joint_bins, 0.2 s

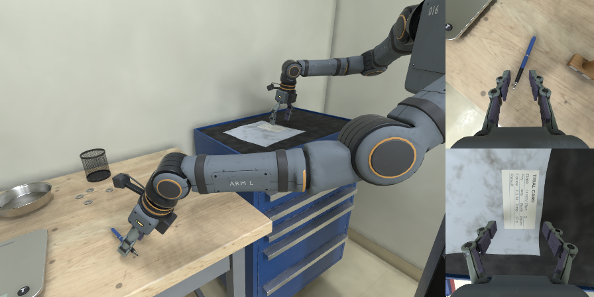R joints -7 67 109 56 -84 56, 442 -453 105, 16 -13 -98, -62 -79 0, 90. L joints 45 8 41 16 -51 -17, 753 272 31, 58 -8 -81, -13 -99 0, 38. Torso joints 835. Camera 447 629 416, 22 -90 -38, -97 -22 -5

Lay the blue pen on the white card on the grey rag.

128 128 128 128 128 128 216 129 128 123 129 132 127 91 128
